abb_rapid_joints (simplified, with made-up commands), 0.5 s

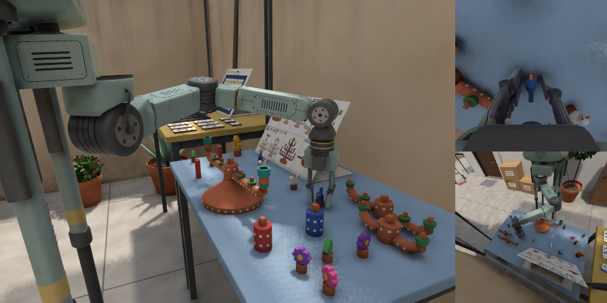R joints -47 96 98 97 86 81 -93, 757 -12 27, 1 1 -100, -68 74 0, 38. Torso joints 615. Base. Camera 266 -641 408, 31 90 -29, 94 -34 -5
MoveAbsJ [-46.6,96.0,98.1,97.3,85.7,81.1,-92.6], v10, fine, tool0;
g_MoveTo 37.6;
Set_torso [615.4];
Set_base [0.0,0.0,0.0];

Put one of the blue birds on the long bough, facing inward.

MoveAbsJ [-46.8,94.1,97.7,97.3,87.6,81.7,-92.7], v20, fine, tool0;
g_MoveTo 9.6;
Set_torso [618.4];
